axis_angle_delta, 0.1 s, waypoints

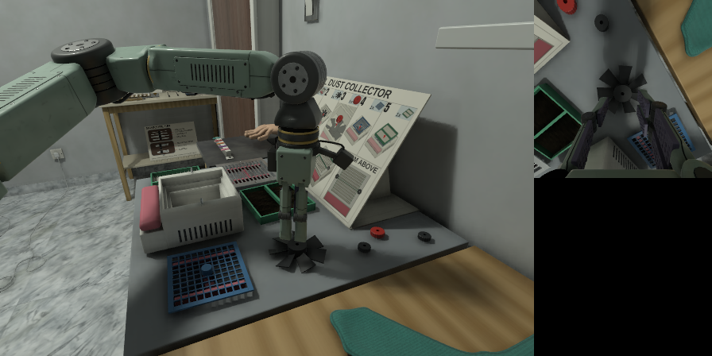R 686 18 70, -1 -1 -100, -71 -70 1, 46. Base. Camera 430 -333 362, 44 79 -43, 86 -50 -3

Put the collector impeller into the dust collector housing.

position: 0.1 -0.1 -0.6; rotation: 0.46 -0.46 0.76 0.7
base: 0.0 0.0 0.0
